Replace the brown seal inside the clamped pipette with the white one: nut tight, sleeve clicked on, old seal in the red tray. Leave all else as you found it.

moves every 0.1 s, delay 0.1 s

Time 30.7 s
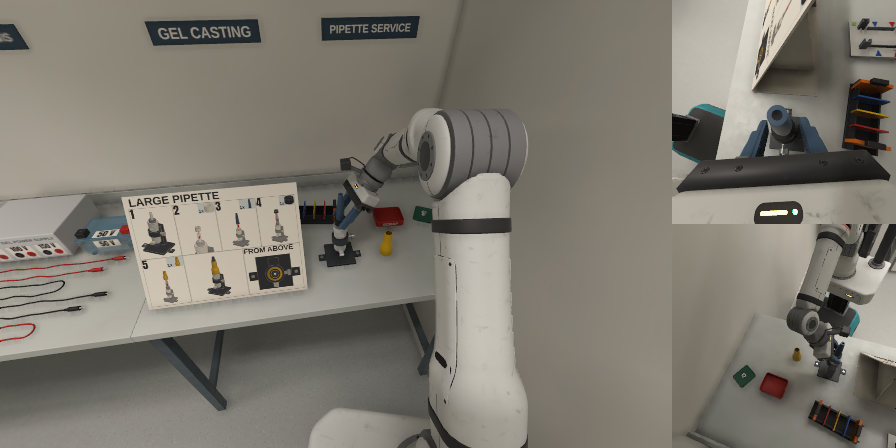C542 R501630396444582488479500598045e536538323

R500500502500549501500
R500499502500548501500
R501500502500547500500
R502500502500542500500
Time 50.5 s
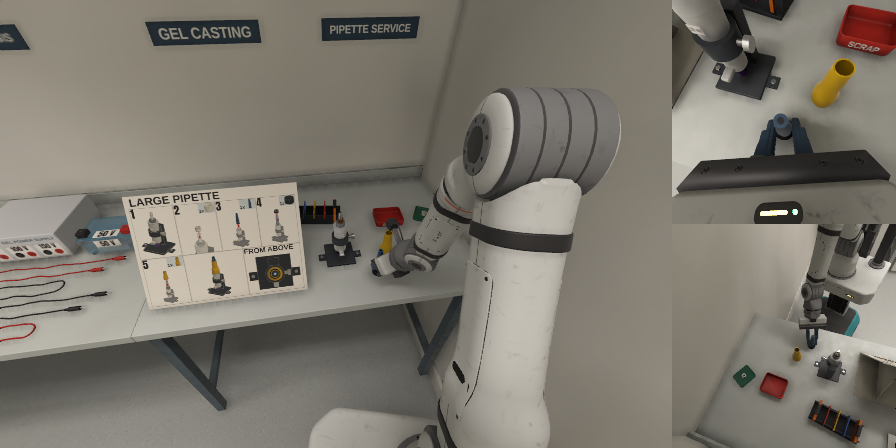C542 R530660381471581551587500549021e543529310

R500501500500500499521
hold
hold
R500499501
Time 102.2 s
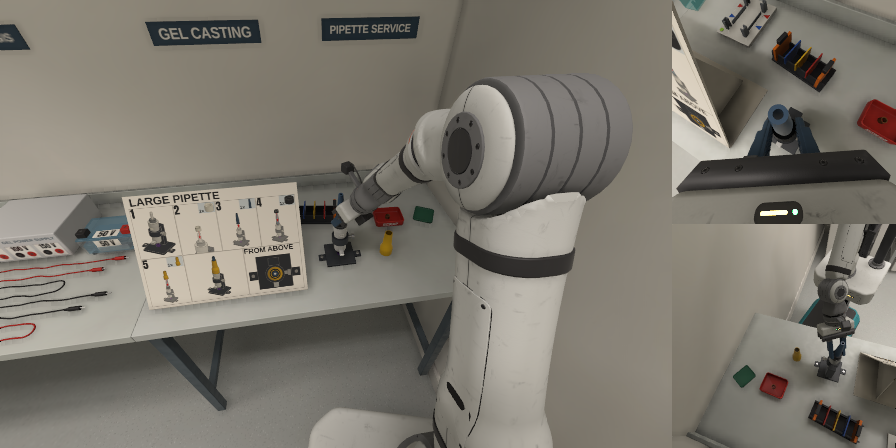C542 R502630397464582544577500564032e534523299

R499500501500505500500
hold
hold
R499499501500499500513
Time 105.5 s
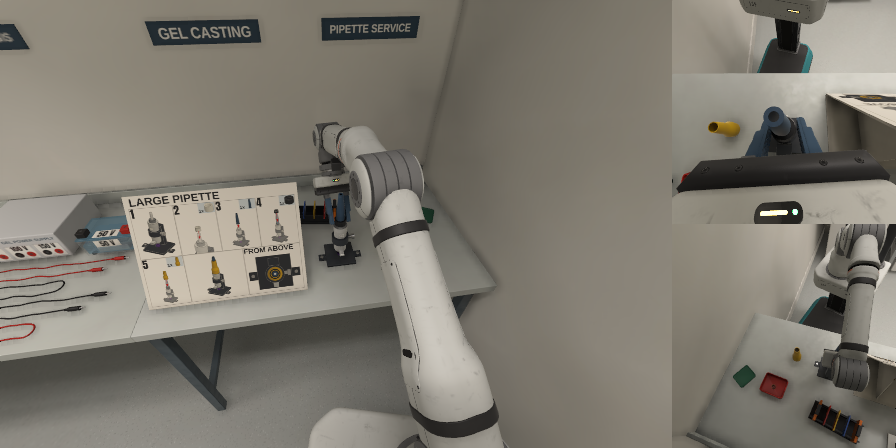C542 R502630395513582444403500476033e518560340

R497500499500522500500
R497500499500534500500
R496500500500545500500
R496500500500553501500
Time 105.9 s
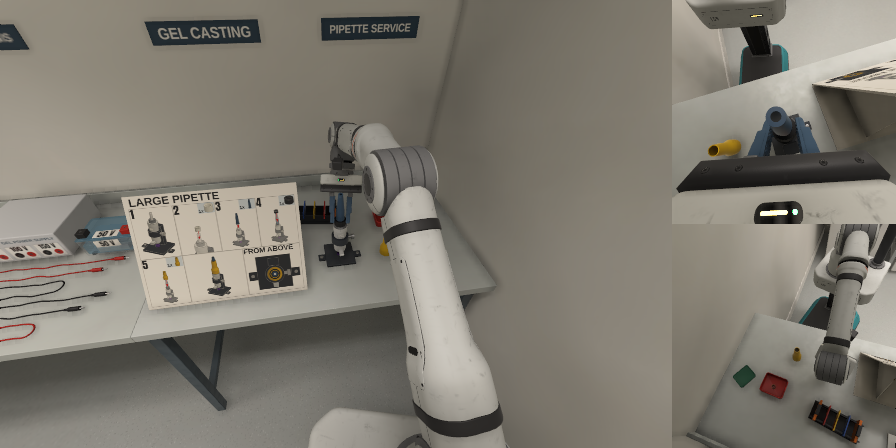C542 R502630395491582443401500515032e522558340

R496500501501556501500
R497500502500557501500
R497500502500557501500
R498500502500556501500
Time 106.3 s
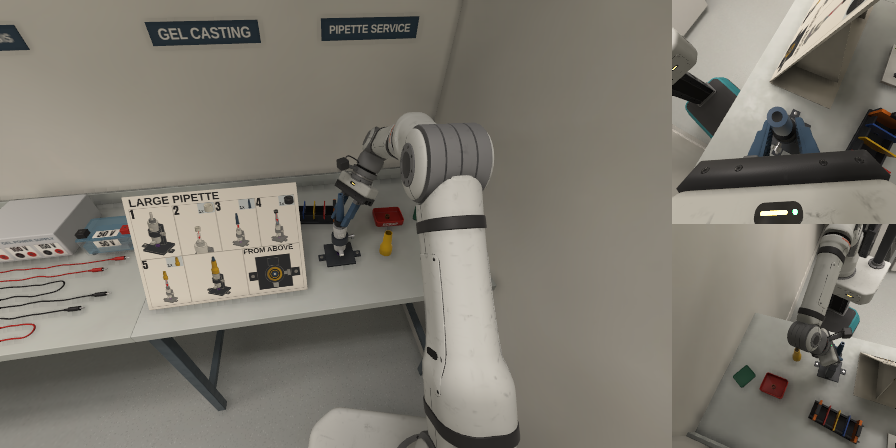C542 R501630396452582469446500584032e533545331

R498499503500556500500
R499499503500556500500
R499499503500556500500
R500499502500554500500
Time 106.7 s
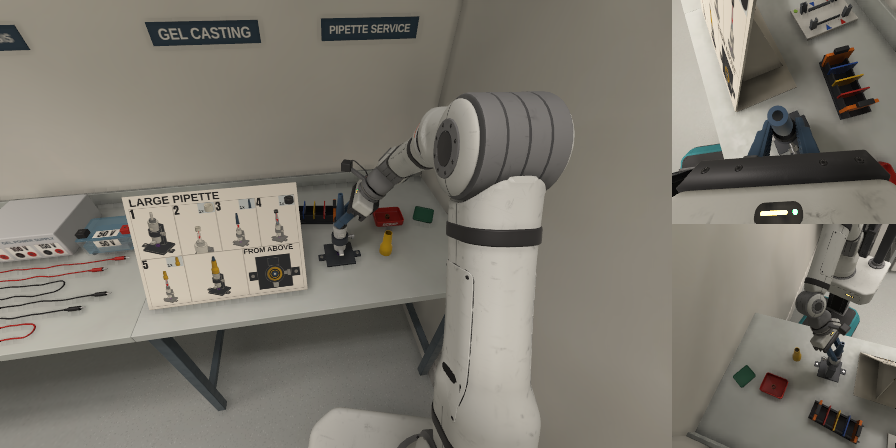C542 R501631397445582516528500596032e537531313

R501499501500546501500
R501499501500535501500
R500499500500523500500
R500499500500513500500
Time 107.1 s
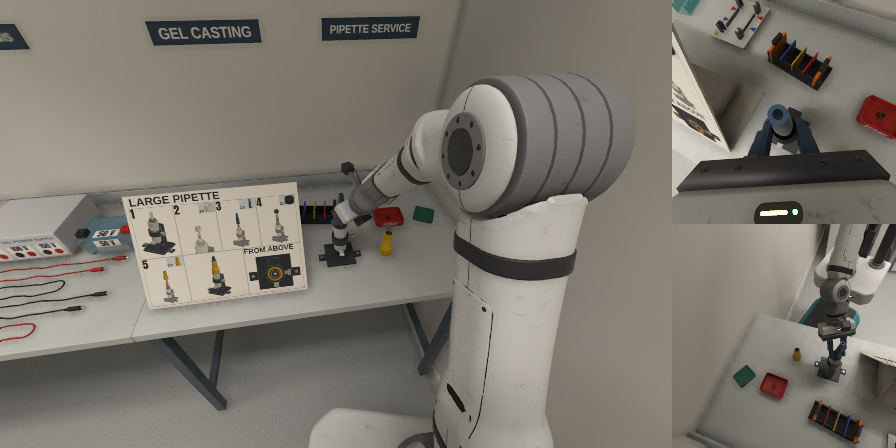C542 R502631397466582546580500560032e534523299

hold
hold
hold
R499499499500499500513
R499498499
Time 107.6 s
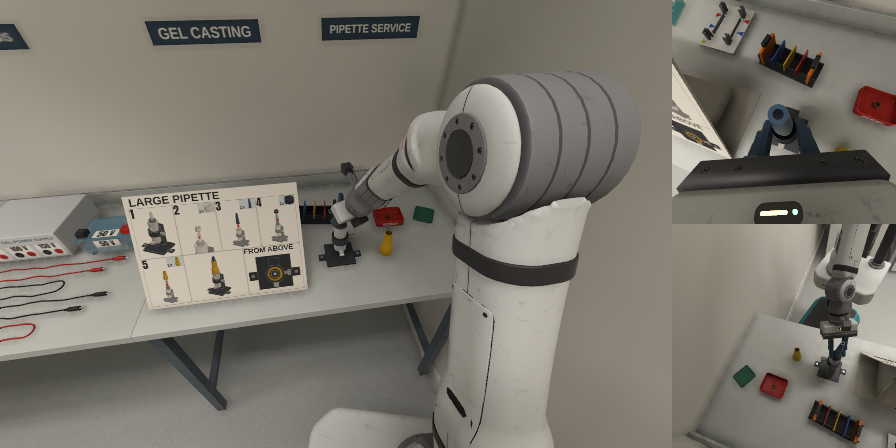C542 R502631397469582548584500554032e532523297

R500498500500497500500
R500499500500493500500
R499501500500483500500
R499500500500471500500
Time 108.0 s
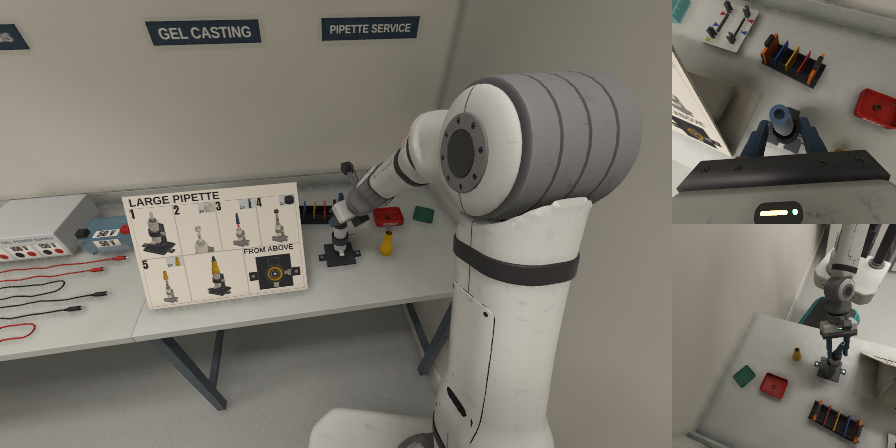C542 R502630397467582547582500558045e533523298

R499500500500459500500
R499500499500450500500
R499500498500446499500
R500500497500445499500
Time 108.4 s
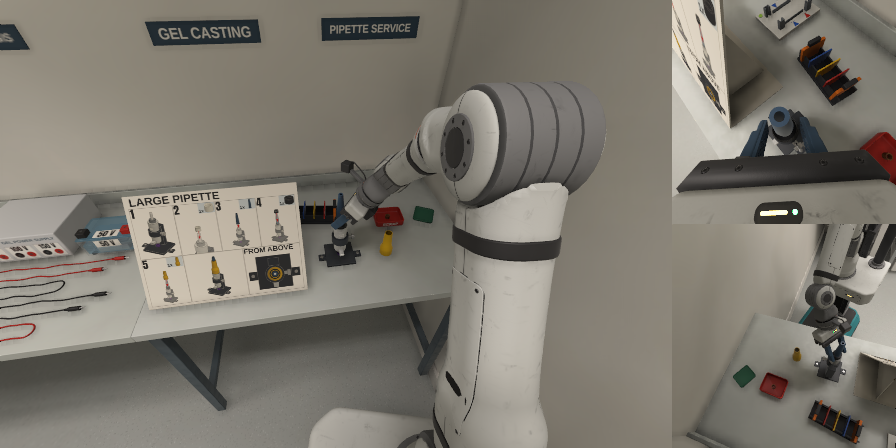C542 R501630397447582521537500593045e536528308

R500501497499446500500
R500501497499446500500
R500500497500445500500
R500499496500446500500
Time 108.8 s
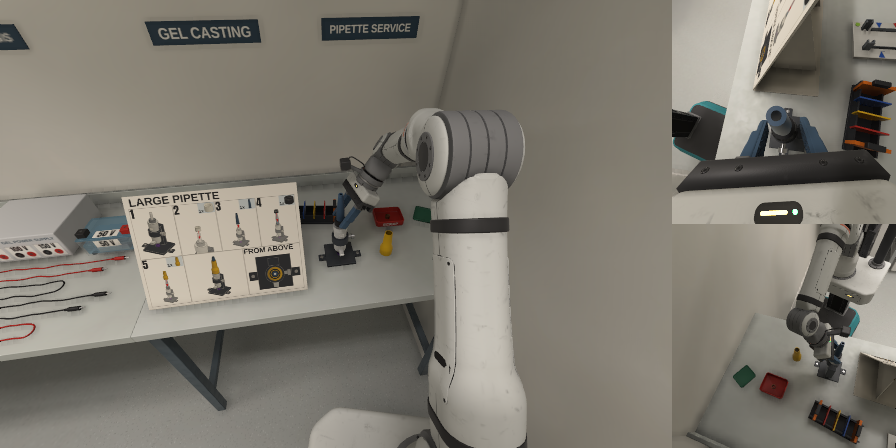C542 R501630396448582476457500590045e536541326

R501500497499446499500
R501500498499447499500
R501500499500455500500
R501499498500465500500
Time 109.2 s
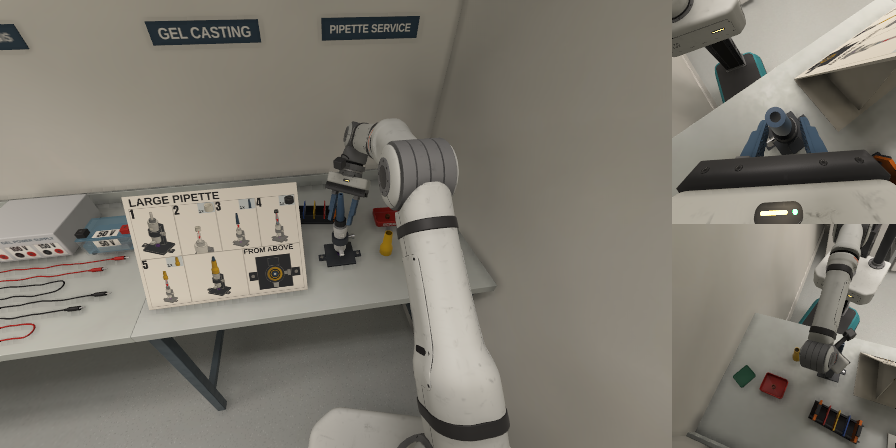C542 R502630395483582446405500531045e526555338

R501499499500477500500
R500500500500487500500
R501500500500494500500
hold
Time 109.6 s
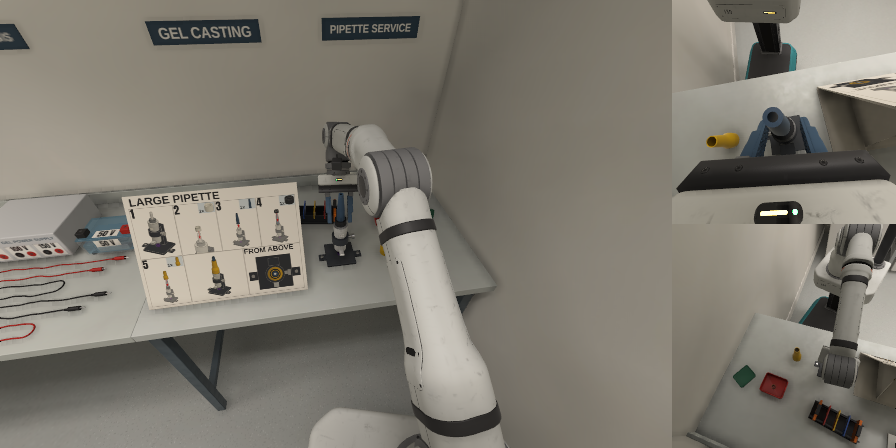C542 R502630395504582443400500493045e521559340

hold
R499500500500501500460
R499500500500502500460
R500500500500505500460
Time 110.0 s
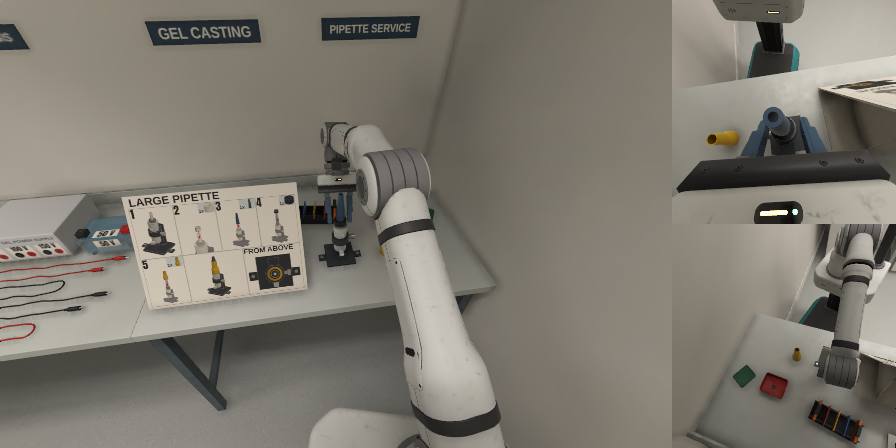C542 R502630395504582443400500492040e520559340

R499500500500511500464
R497500500500522500500
R497500500500534501500
R496500500500545501500
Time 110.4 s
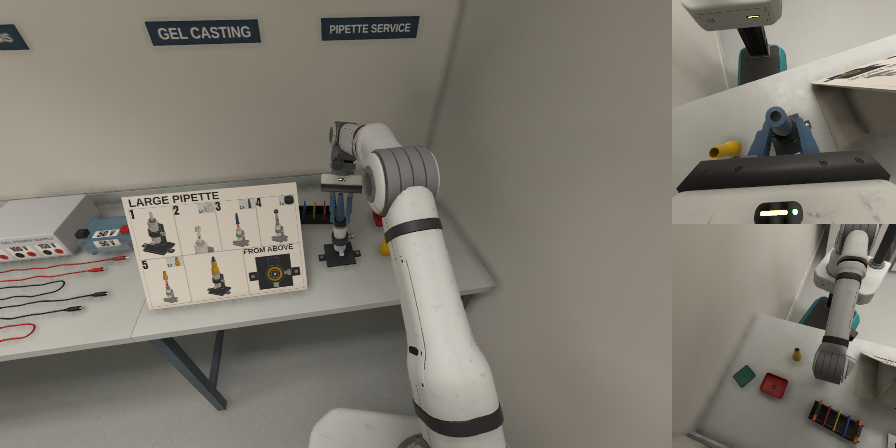C542 R502630395491582444401500517032e523558340

R496500501500553501500
R496500502500556501500
R497500502501557501500
R497500503501557501500
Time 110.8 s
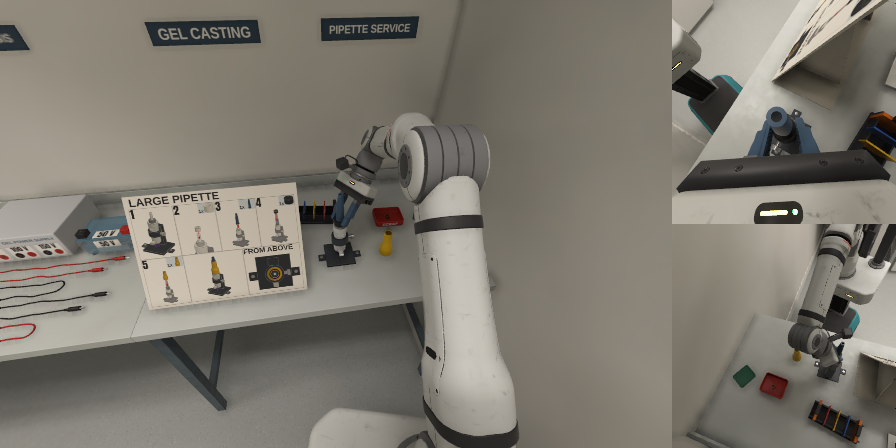C542 R501630395453582467443501582032e533546332

R498500503500553501500
R499500502500539501500
R499500502500524500500
R499500501500517500500
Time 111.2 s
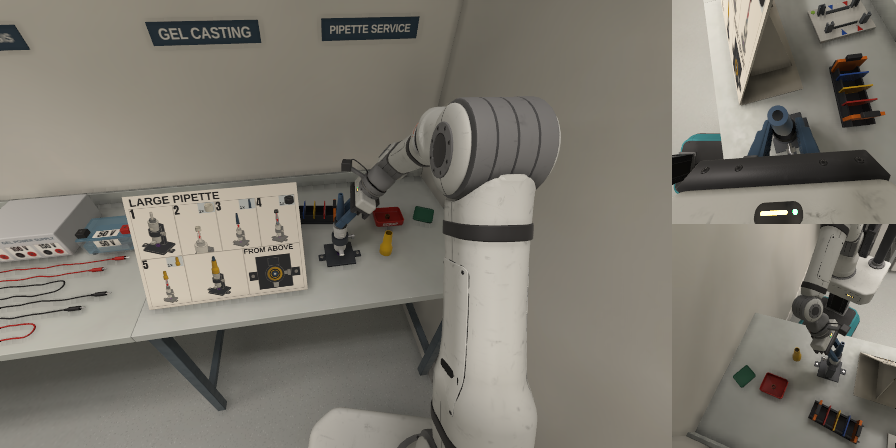C542 R501630396443582504508500600032e537533316

R499500501500516500500
R499500501500515500500
R499499501500515500500
R500499501500516500500
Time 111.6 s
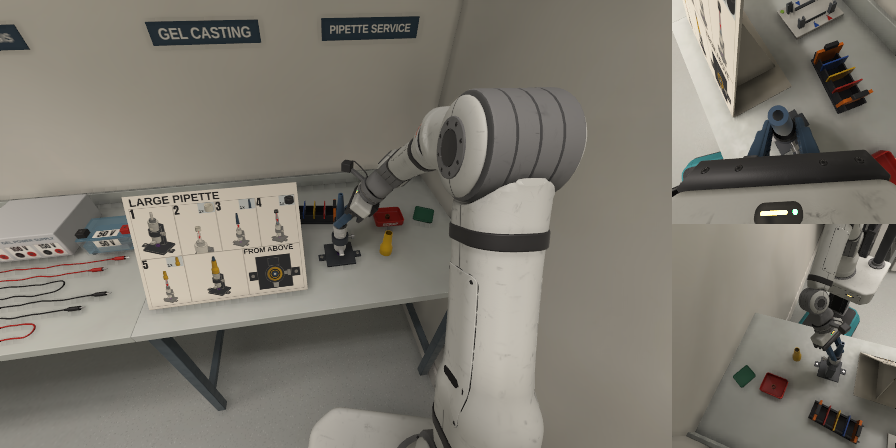C542 R501630396446582518532500595032e537529310

R500499501500515500500
R500499501500511500500
R500499501500508500500
R500500500500500500500
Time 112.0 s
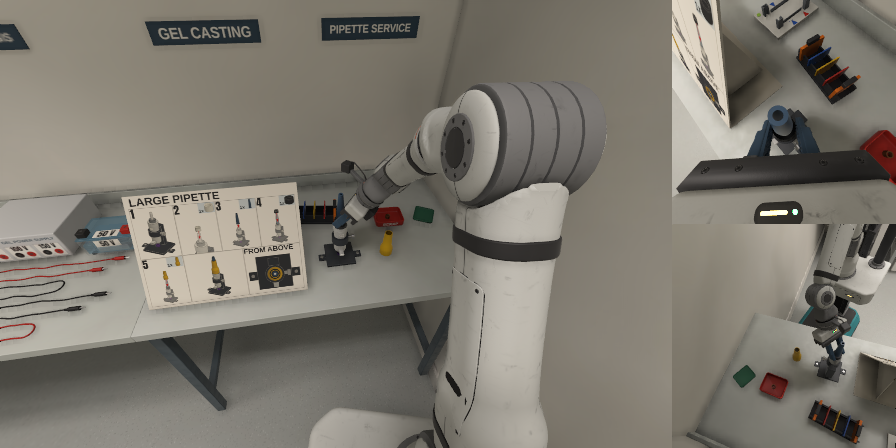C542 R501630397450582527548500588032e536527306

hold
hold
hold
hold
R500500500500503500500
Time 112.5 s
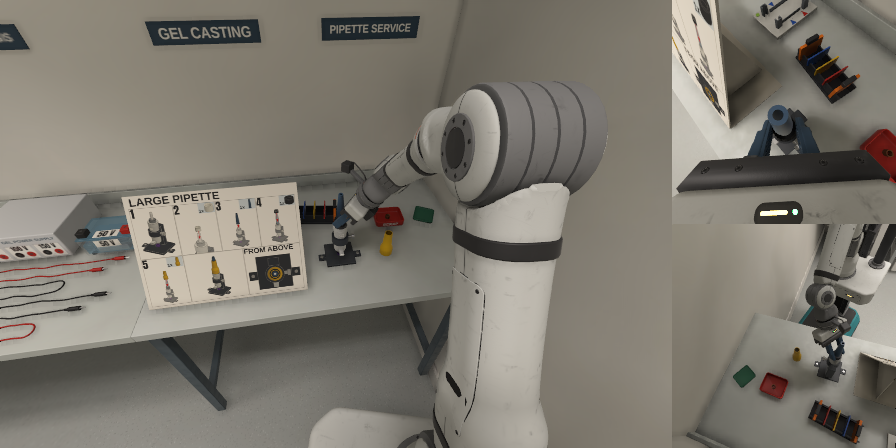C542 R501631397450582527548500588032e536526306

R500500500500507500500
R500500500500509500500
R500500500500509500500
R499500501500506500500
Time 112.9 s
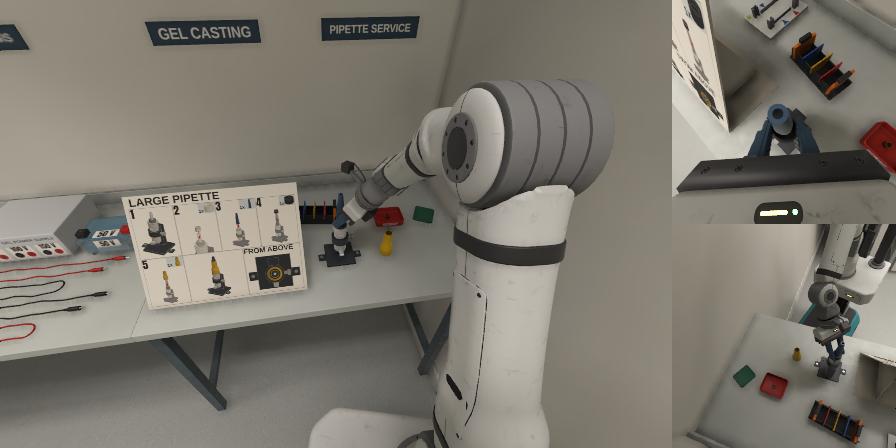C542 R501631397453583531556500583032e535526304

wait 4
R500500500500500500500
hold
hold
hold
R500500500500500500522
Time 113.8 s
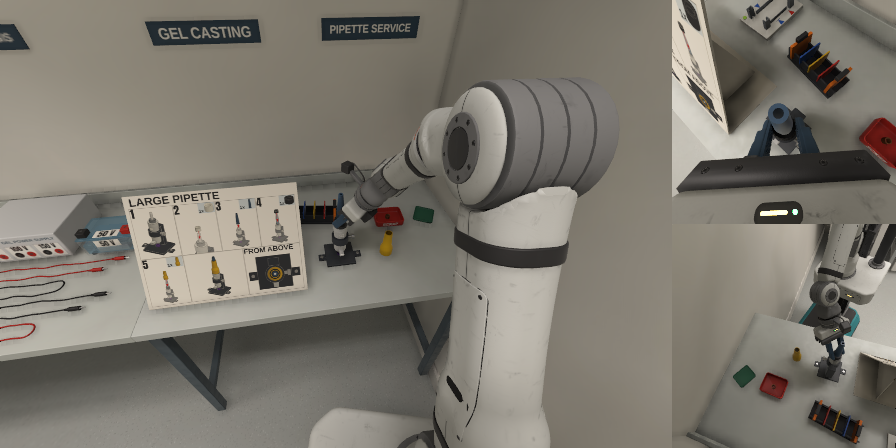C542 R502631396454583532558500582032e535525303

hold
hold
hold
hold
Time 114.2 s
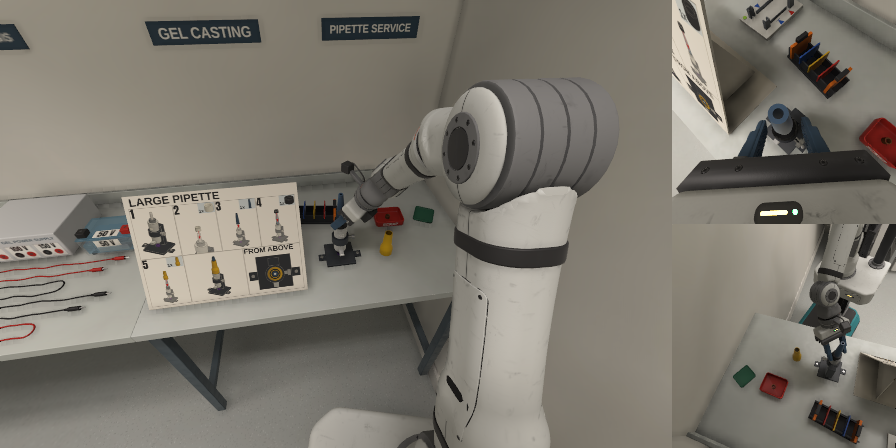C542 R502631396454583532558500582053e535525303

hold
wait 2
R500498500500505500500
R499493501500514501500
R499488500500521501500
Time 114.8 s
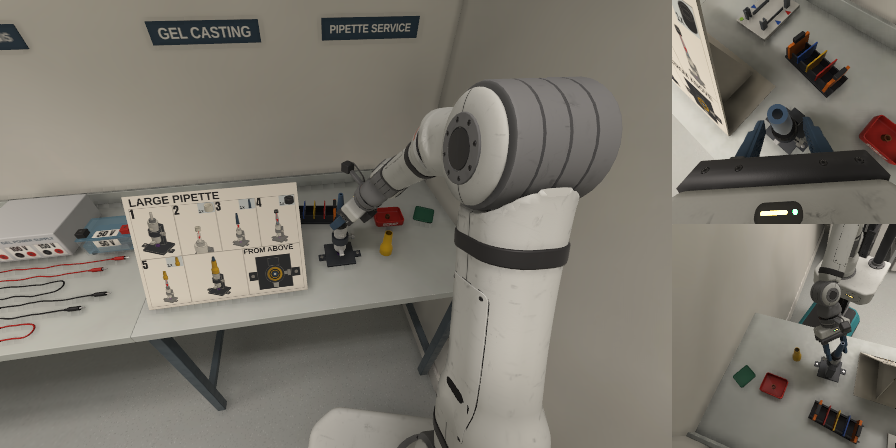C542 R502630396456583535562500578054e535525302

R501486498500523500500
R506488492500520500500
R513490483501511500500
R521495480500505500500
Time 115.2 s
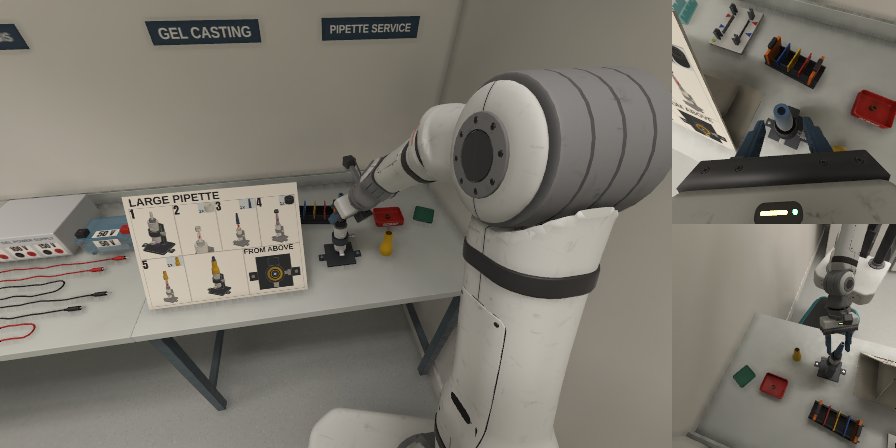C542 R503625394468582547583500556054e534521294

R529502487500503500500
R535511499500503500500
R542518512500504500500
R546523520500506499500
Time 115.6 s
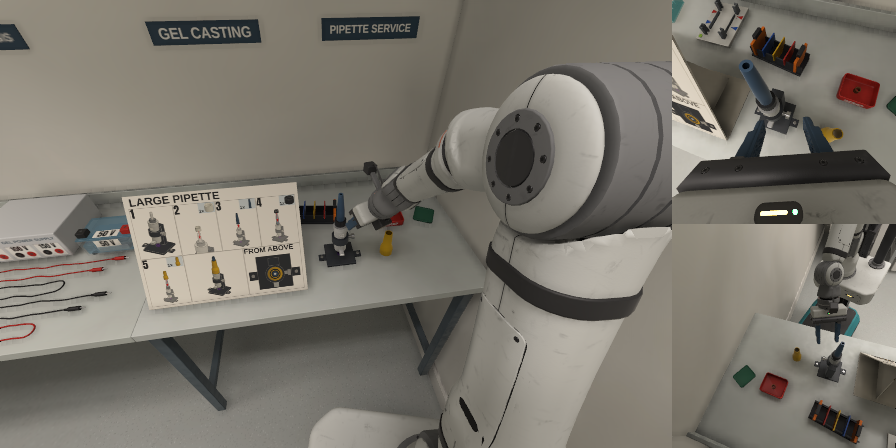C542 R516627391470582549585500552054e537519289

R545525524500506499500
R540524522500506500500
R531522516500504500500
R520518510500503499500
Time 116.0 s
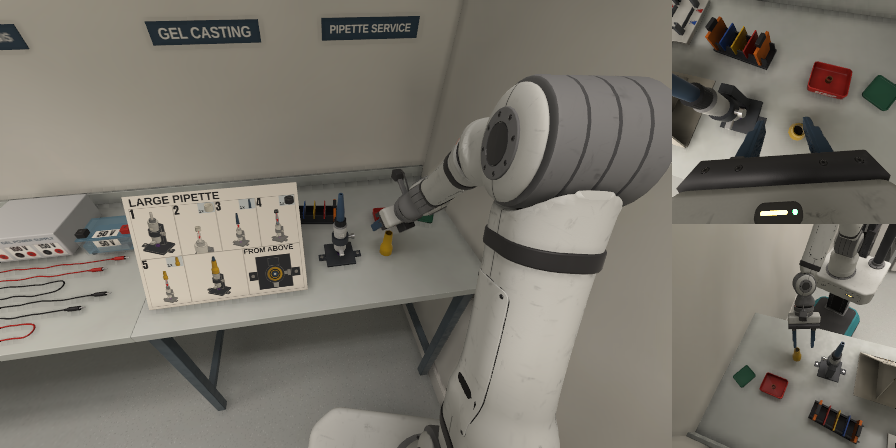C542 R535637400474582551589501545054e543524301

R509512505
R503506502
hold
hold
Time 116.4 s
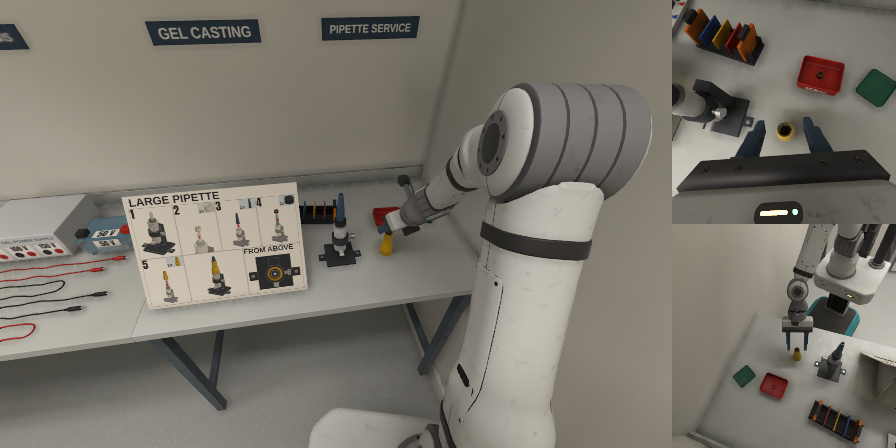C542 R539642402476583551590500543054e545527306

hold
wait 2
R500509500500500500504
R500521500
R500534500500500501500
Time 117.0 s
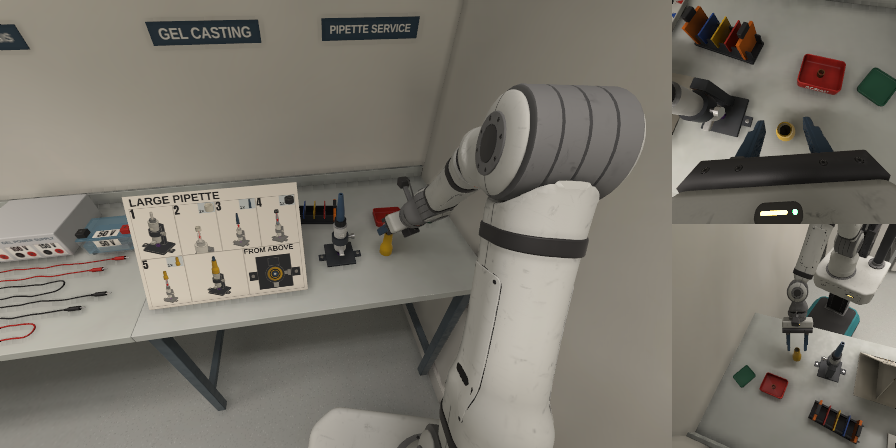C542 R539645402476582551590500543054e545527308

R500541500
R500538500
R500529500
R500517499501501500500
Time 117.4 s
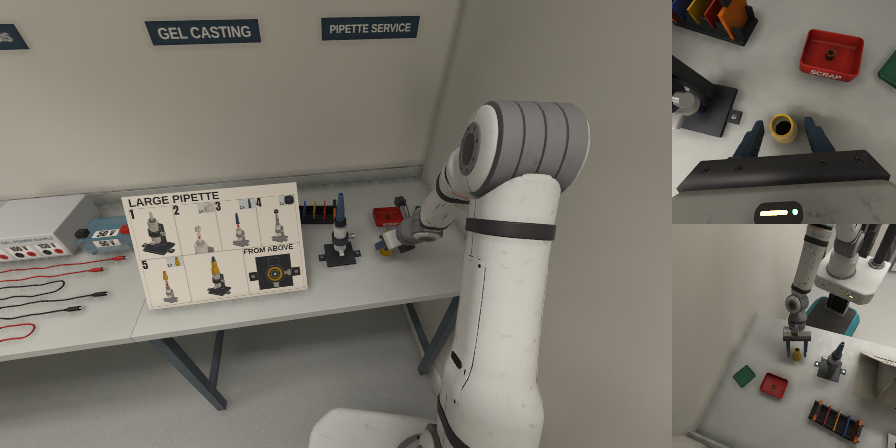C542 R539661401475582551590501543058e547534318

R500509499
R500503500
hold
hold
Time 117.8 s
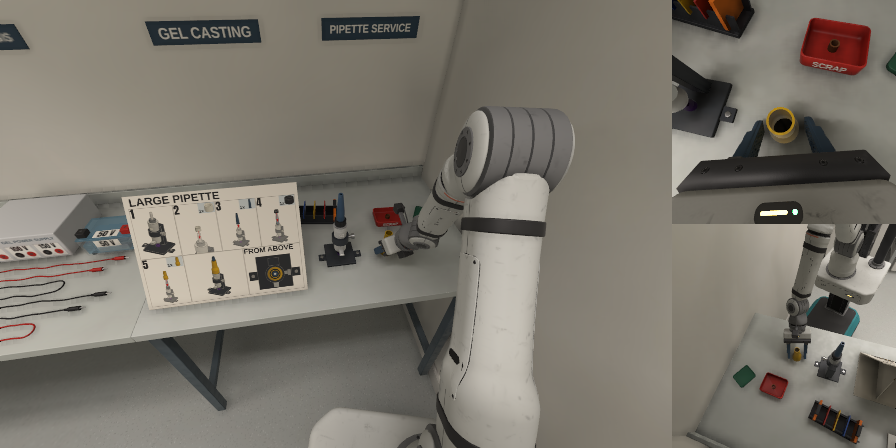C542 R539664401476582552591500542058e547537322

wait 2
R500500500500500500460
R500500500500500500460
R500500500500500500460
R500500500500500500460
R500500500500500500460
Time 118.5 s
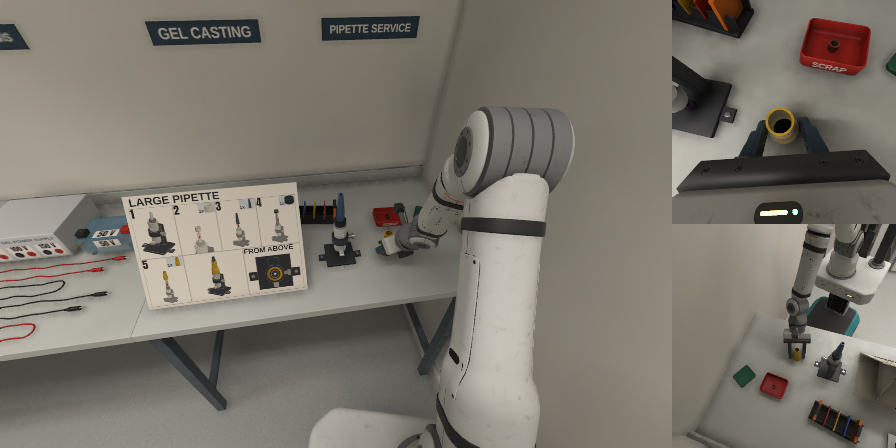C542 R539664402476582552591500542043e547537322

R500500500500500500461
hold
hold
R500495499
R500486499
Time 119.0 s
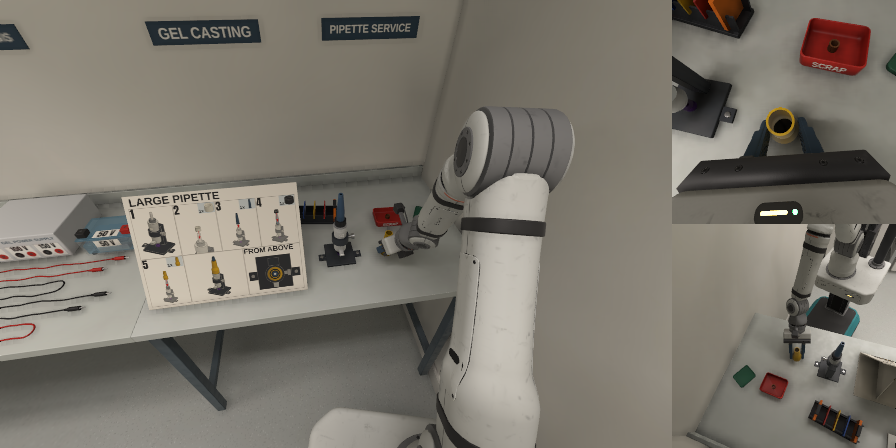C542 R539664402476582552591500542039e547537322

R500473500
R500460500
R499452499
R497448499499499500500
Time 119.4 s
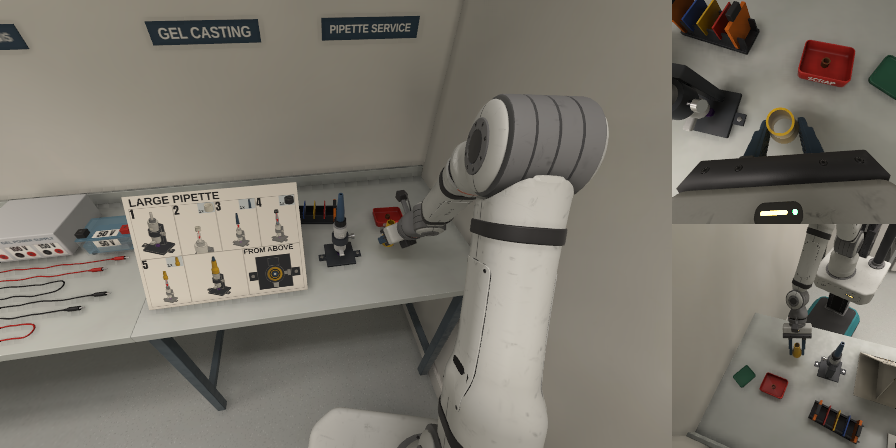C542 R539651402476582552591500542039e546532314

R495447499
R494447498
R491448497500499500500
R487449498
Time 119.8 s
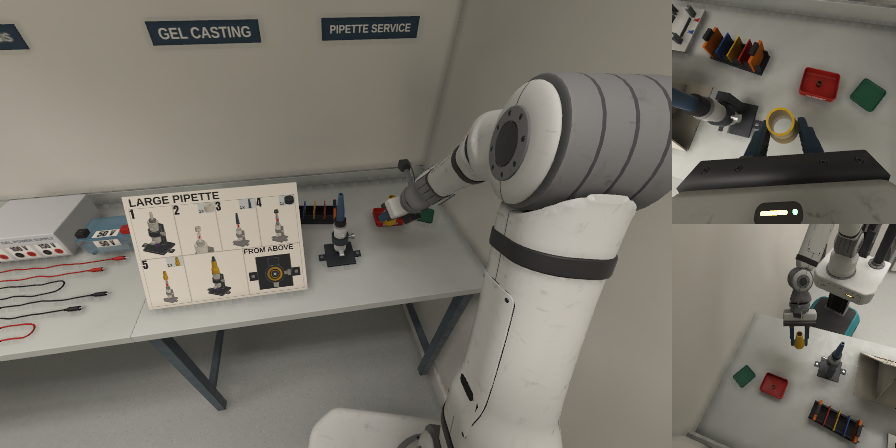C542 R536628401475582551590500543039e544523299

R480452498500498500500
R472456496500497500500
R464463495500496500500
R457473494500495500500
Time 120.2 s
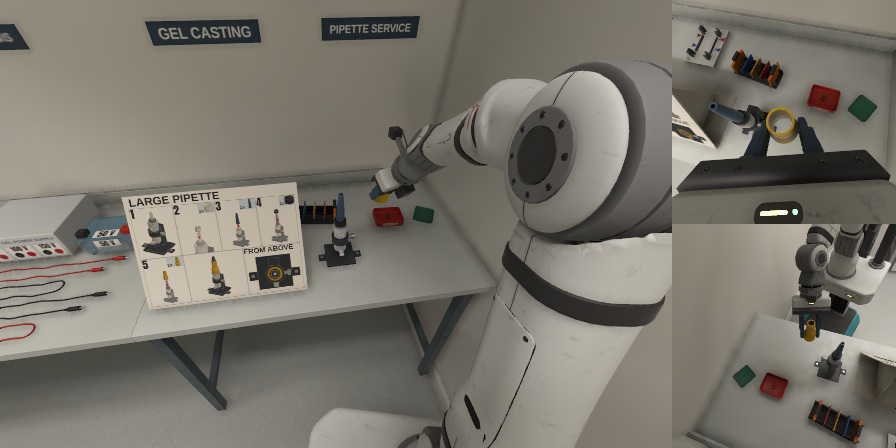C542 R526608400474582550589500546039e540519287

R453482494500495501500
R452489494500495501500
R461500495500495500500
R476514497
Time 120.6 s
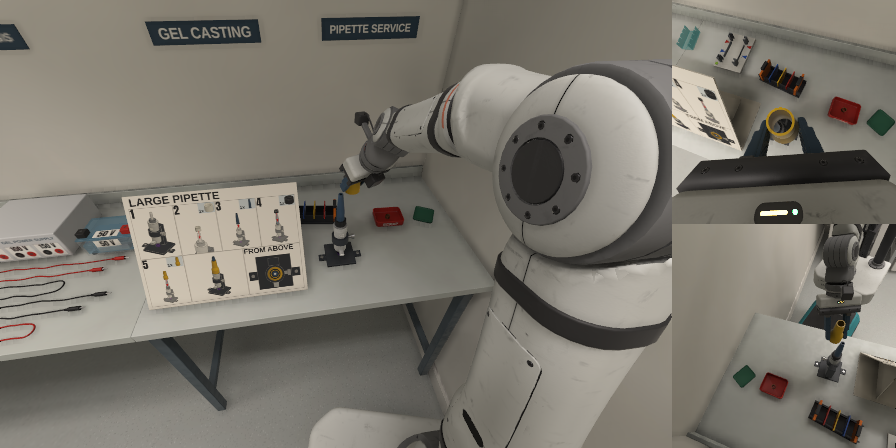C542 R506601398470582548585500553039e536518283

R489528499500499501500
R496539500
R499541500
R500533500
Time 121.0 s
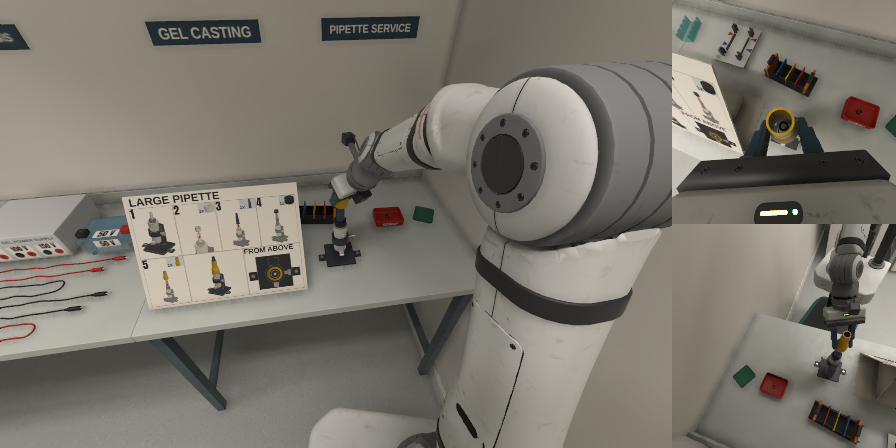C542 R502614397469582548584500554039e534519288

R501522500
R501512500
R500505500
R500502499
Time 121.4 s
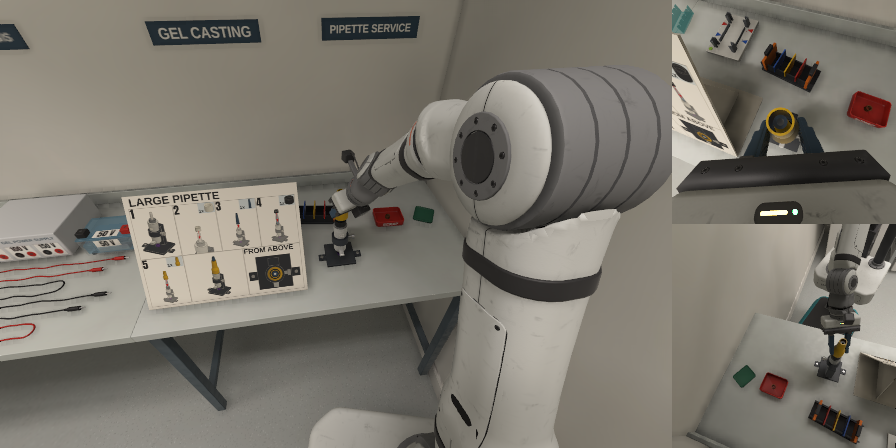C542 R502623397469582548584500554039e533521293

hold
hold
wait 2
R500505500
R500511500
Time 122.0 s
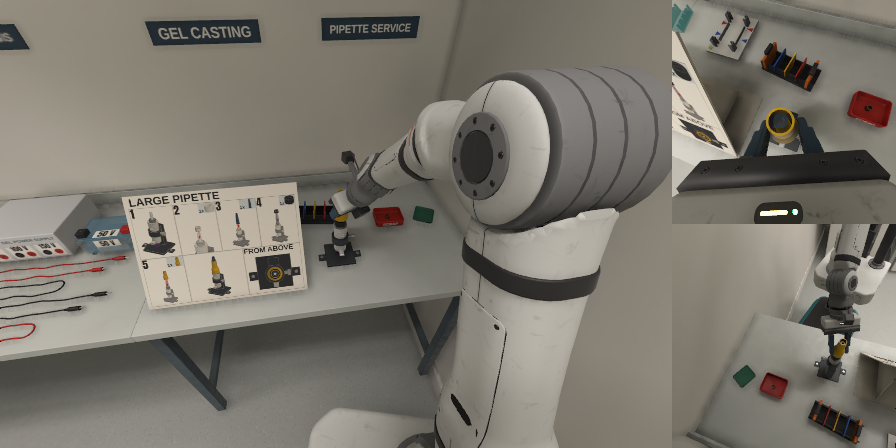C542 R502623397469582548584500554039e533521293

R499515501
R499515501
R500515500
R501511500
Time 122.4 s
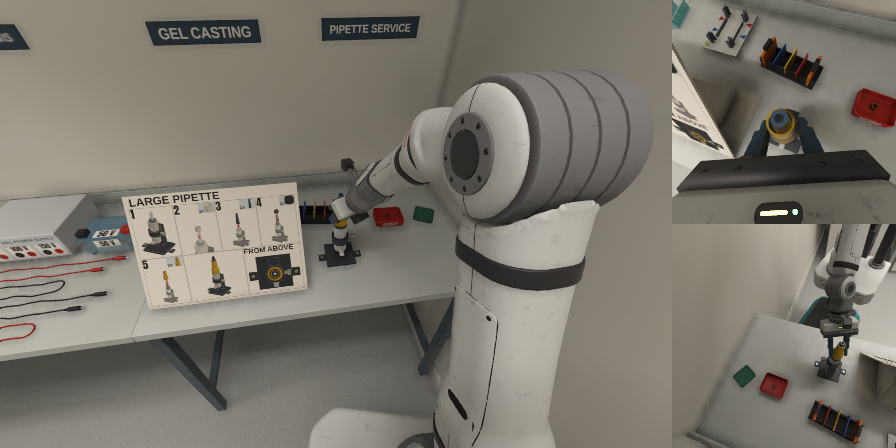C542 R502629397469582548584500554039e533523297

R500509500
R500512500
R500512500
hold
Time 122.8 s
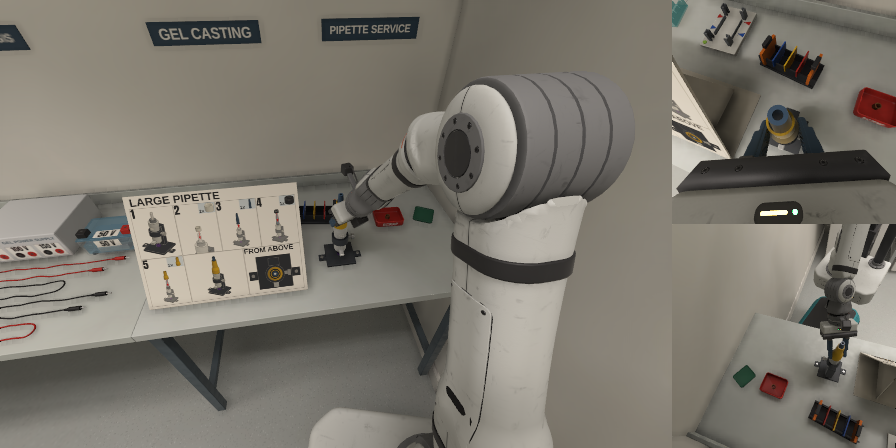C542 R502631398469581549584500554039e532523299

R501507500
R501503500
R501500500
R501498500
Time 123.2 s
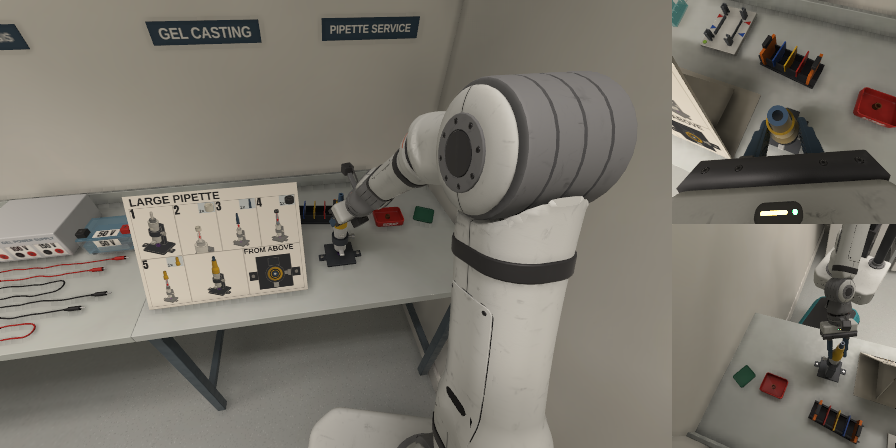C542 R502631397469582548584500554039e533523298

R501497500
hold
hold
hold
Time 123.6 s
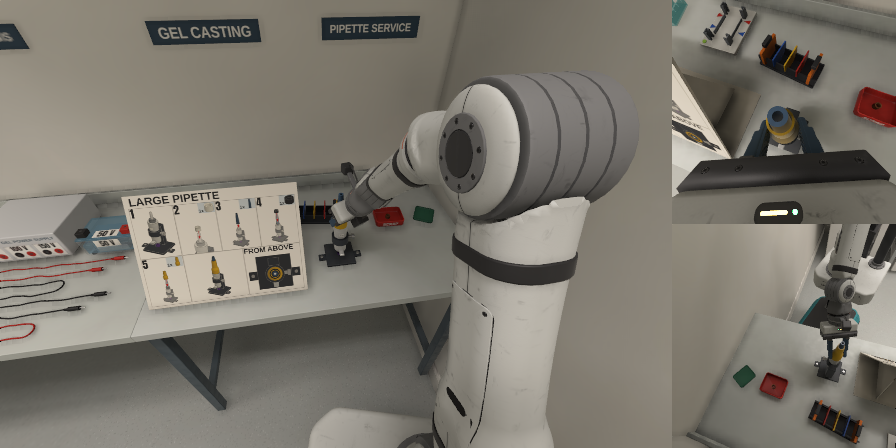C542 R502631397469582548584500554039e533523298

hold
R501498500500500500536
R501499500
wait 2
R500501499
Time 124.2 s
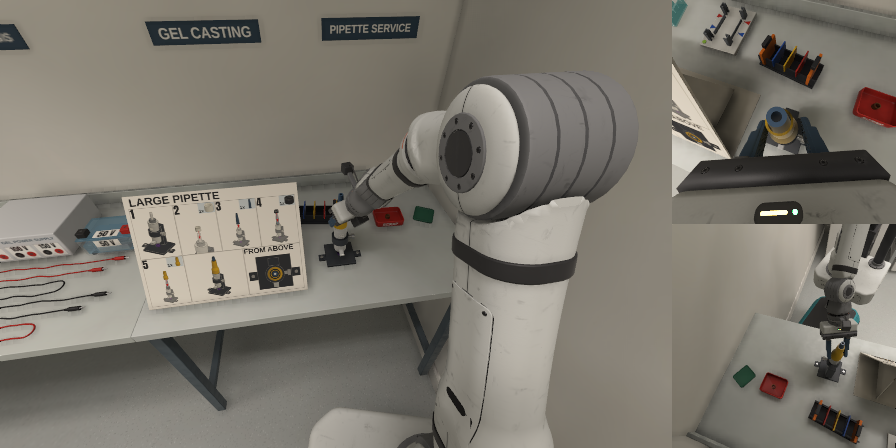C542 R502631397469582548584500554051e533523298

R500500498
R503493495
R506485491
R510475484
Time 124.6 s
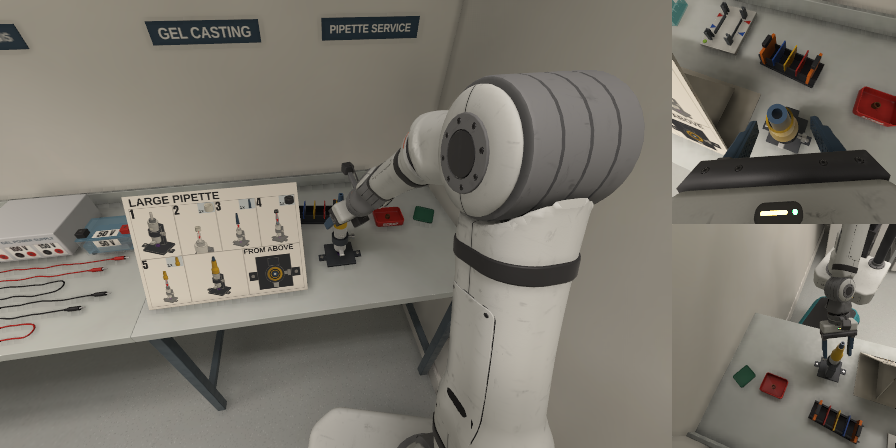C542 R502629396469582548584500554075e533522296

R514466478
R517462474
R519462472
R519463472
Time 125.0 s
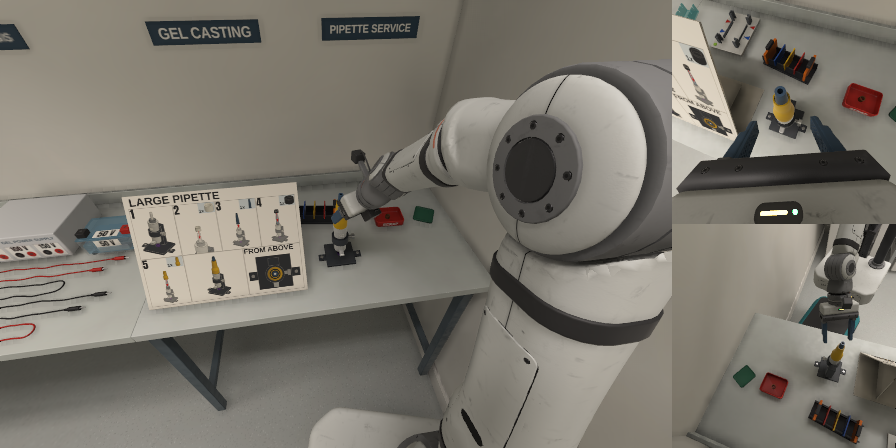C542 R508616388469582548584500554075e536518282

R518465473
R514472479
R510481485
R506490491
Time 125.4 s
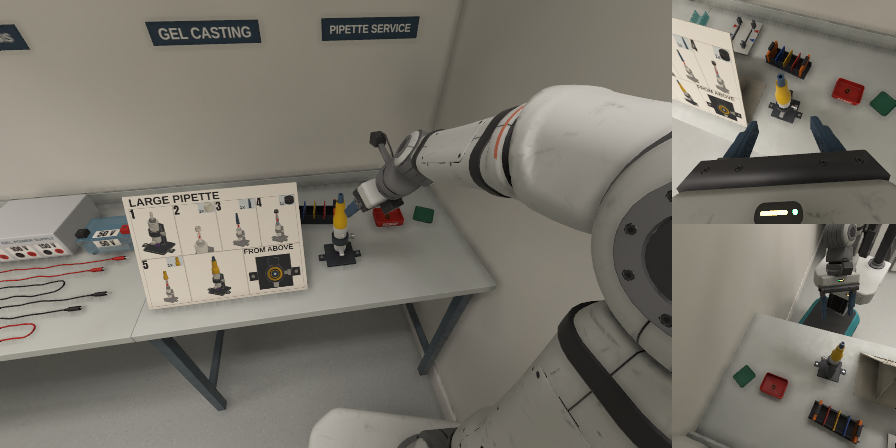C542 R515601377469582549584500554075e539515264

R503494495
hold
hold
hold
